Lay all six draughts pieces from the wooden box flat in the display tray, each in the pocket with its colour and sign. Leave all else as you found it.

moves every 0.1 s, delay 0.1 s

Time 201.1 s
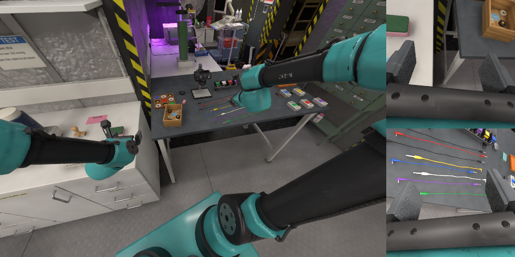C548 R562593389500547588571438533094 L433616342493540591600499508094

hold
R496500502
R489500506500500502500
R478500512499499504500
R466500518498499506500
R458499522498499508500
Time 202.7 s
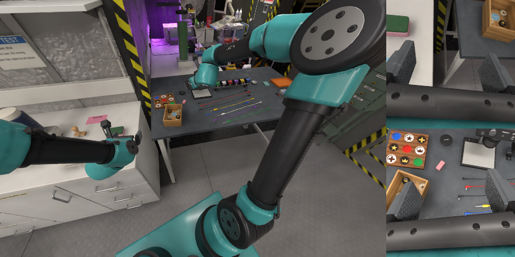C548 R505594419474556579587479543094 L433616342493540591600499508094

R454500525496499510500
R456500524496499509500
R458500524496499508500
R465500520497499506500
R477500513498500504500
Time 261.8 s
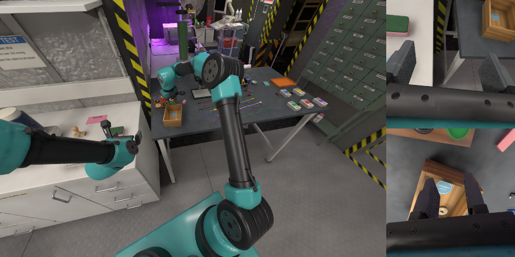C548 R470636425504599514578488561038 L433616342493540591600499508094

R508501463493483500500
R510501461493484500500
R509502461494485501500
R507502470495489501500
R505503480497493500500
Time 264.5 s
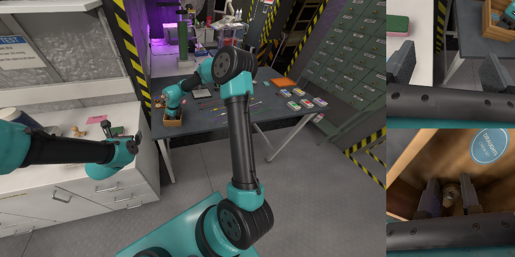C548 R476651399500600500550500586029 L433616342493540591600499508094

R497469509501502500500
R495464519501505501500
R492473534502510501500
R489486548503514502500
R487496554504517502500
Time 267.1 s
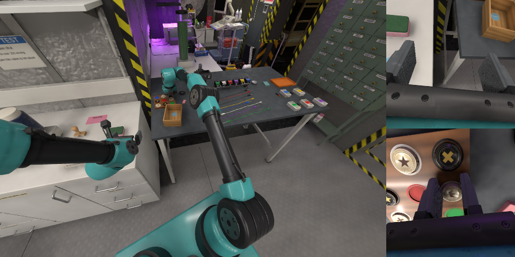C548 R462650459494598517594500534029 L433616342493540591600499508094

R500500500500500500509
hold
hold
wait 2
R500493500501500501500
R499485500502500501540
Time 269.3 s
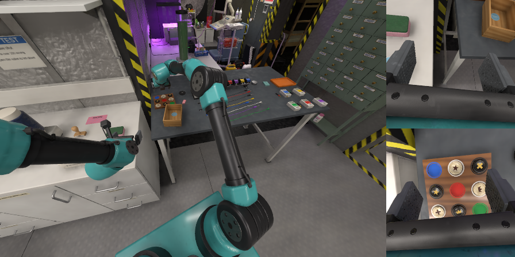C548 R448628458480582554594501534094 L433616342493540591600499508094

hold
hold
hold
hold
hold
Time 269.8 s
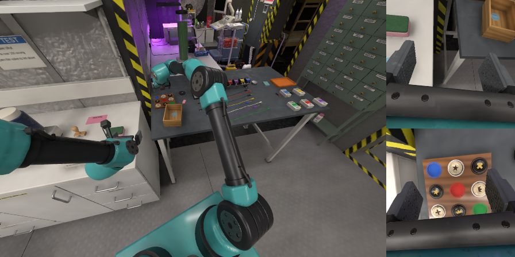C548 R448628458480582554594501534094 L433616342493540591600499508094

done
